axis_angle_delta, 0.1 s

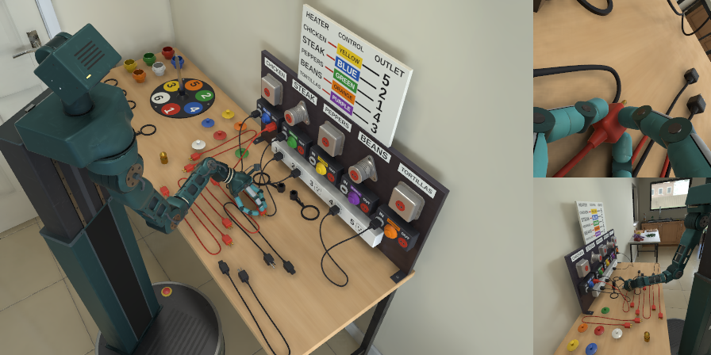R 303 380 28, 83 -26 -50, -14 -95 27, 17, tips 0 -23 152, 4 2 153, -19 11 152. Base. Camera 704 -571 1308, -25 63 -73, 92 38 1

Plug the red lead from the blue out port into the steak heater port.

position: 0.0 0.0 0.4; gripper: 0.0; thumb: 0.0 0.7 -0.2; index: -0.8 -0.5 -0.5; middle: 0.8 -0.5 -0.3
base: 0.0 0.0 0.0
